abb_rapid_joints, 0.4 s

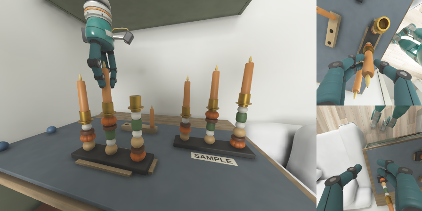R joints 127 57 -78 110 -63 91 150, 391 -70 294, 1 -1 -100, -36 93 -1, 34, tips 0 -26 146, 12 25 147, -12 25 147. L joints 82 128 -52 134 -59 85 -97, 273 385 251, 0 -1 -100, -64 -77 1, 21, tips 0 19 144, 12 -19 146, -12 -19 146. Torso joints 448. Base. Head 46 11. Camera 170 67 245, 68 70 -19, 72 -70 0
T_ROB_R: MoveAbsJ [126.9,56.5,-78.1,110.0,-63.1,91.2,150.1], vmax, fine, tool0;
T_ROB_R: g_MoveTo 34.1;
T_ROB_R: Set_thumb [0.0,-26.2,145.8];
T_ROB_R: Set_index [11.5,25.0,146.8];
T_ROB_R: Set_middle [-11.5,25.1,146.5];
T_ROB_L: MoveAbsJ [81.6,127.6,-52.4,134.4,-59.3,85.4,-97.4], vmax, fine, tool0;
T_ROB_L: g_MoveTo 20.6;
T_ROB_L: Set_thumb [0.0,18.9,144.0];
T_ROB_L: Set_index [11.5,-19.2,146.2];
T_ROB_L: Set_middle [-11.5,-18.5,145.8];
Set_torso [448.1];
Set_base [0.0,0.0,0.0];
Set_head [45.8,11.1];

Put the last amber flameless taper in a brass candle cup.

T_ROB_R: g_MoveTo 33.9;
T_ROB_R: Set_thumb [0.0,-25.6,145.4];
T_ROB_R: Set_index [11.5,24.9,146.8];
T_ROB_R: Set_middle [-11.5,25.3,146.5];
T_ROB_L: MoveAbsJ [81.5,126.5,-51.7,134.1,-59.4,85.9,-96.4], vmax, fine, tool0;
T_ROB_L: g_MoveTo 26.1;
T_ROB_L: Set_thumb [0.0,21.7,144.9];
T_ROB_L: Set_index [11.5,-20.8,146.2];
T_ROB_L: Set_middle [-11.5,-21.0,146.8];
